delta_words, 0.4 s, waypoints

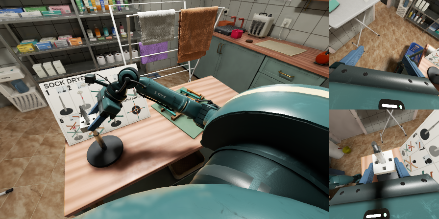R -256 356 315, -69 65 -32, -42 0 91, 54. L -560 226 -138, -62 63 46, 59 0 81, 110. Base. Head -43 44. Camera 553, 0 69 72, 100 0 0

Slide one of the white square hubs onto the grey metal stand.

R right 1 down 53 tipaway 0 close 9 L right 0 B500500500
